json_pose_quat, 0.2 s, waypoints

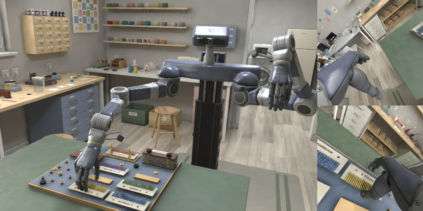R 733 -293 884, 0 0 -100, 100 -1 0, 67, tips 15 6 124, 24 88 125, 6 88 125, -10 40 66, -21 39 59. L 443 323 1212, 0 0 -100, -100 0 0, 96, tips 15 12 123, 21 -106 124, 4 -106 125, -13 -107 122, -28 -104 102. Base. Camera 1509 271 1482, -90 -34 -29, -36 93 3
{"right": {"position": [0.733, -0.293, 0.884], "rotation": [0.001, 0.710, 0.704, 0.000], "gripper": 0.067, "thumb": [0.015, 0.006, 0.124], "index": [0.024, 0.088, 0.125], "middle": [0.006, 0.088, 0.125], "ring": [-0.010, 0.040, 0.066], "little": [-0.021, 0.039, 0.059]}, "left": {"position": [0.443, 0.323, 1.212], "rotation": [0.001, 0.707, -0.707, 0.000], "gripper": 0.096, "thumb": [0.015, 0.012, 0.123], "index": [0.021, -0.106, 0.124], "middle": [0.004, -0.106, 0.125], "ring": [-0.013, -0.107, 0.122], "little": [-0.028, -0.104, 0.102]}, "base": [0.000, 0.000, 0.000]}

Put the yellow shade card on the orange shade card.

{"right": {"position": [0.732, -0.291, 0.873], "gripper": 0.068, "little": [-0.022, 0.039, 0.059]}}
